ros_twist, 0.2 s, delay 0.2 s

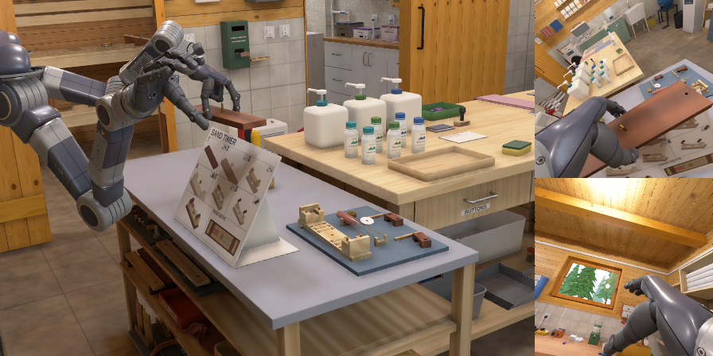R 347 -734 1319, 47 -84 -28, -14 -38 91, 96, tips 15 -12 123, 21 106 124, 4 106 125, -13 107 122, -28 104 102. L 579 -123 1150, 3 -14 -99, -98 -21 0, 65, tips 16 -11 124, 23 -92 127, 6 -90 125, -10 -42 56, -22 -42 51. Base. Camera 70 -1696 1494, 35 88 -31, 92 -39 -5

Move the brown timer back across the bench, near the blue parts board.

right_twist: {linear: {x: -0.002, y: 0.001, z: 0.001}, angular: {x: 0.00, y: 0.00, z: 0.00}}
right_gripper: {position: 0.096}
right_thumb: {thumb_x: 0.000, thumb_y: 0.000, thumb_z: 0.000}
right_index: {index_x: 0.000, index_y: 0.000, index_z: 0.000}
right_middle: {middle_x: 0.000, middle_y: 0.000, middle_z: 0.000}
right_ring: {ring_x: 0.000, ring_y: 0.000, ring_z: 0.000}
right_little: {little_x: 0.000, little_y: 0.000, little_z: 0.000}
left_twist: {linear: {x: -0.002, y: 0.001, z: 0.001}, angular: {x: 0.00, y: 0.00, z: 0.00}}
left_gripper: {position: 0.050}
left_thumb: {thumb_x: 0.000, thumb_y: 0.000, thumb_z: 0.000}
left_index: {index_x: 0.000, index_y: 0.000, index_z: 0.000}
left_middle: {middle_x: 0.000, middle_y: 0.000, middle_z: 0.000}
left_ring: {ring_x: 0.000, ring_y: 0.000, ring_z: 0.000}
left_little: {little_x: 0.000, little_y: 0.000, little_z: 0.000}
cmd_vel: {linear: {x: -0.032, y: -0.193}, angular: {z: 0.19}}
